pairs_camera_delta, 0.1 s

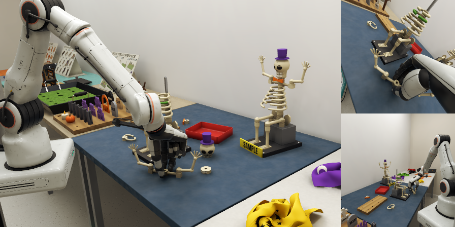R -21 191 1123, 6 95 30, 40 -30 87, 18, tips 21 46 177, 34 85 178, 9 86 179, -15 61 79, -31 60 72. Camera 542, -7 -95 -30

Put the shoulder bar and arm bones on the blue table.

position x=+0 y=-10 z=-2 grip=+8 thumb thumb_x=+0 thumb_y=-5 thumb_z=+0 index index_x=+0 index_y=+6 index_z=+0 middle middle_x=+0 middle_y=+7 middle_z=+0 ring ring_x=+0 ring_y=-1 ring_z=+2 little little_x=+0 little_y=-1 little_z=+2
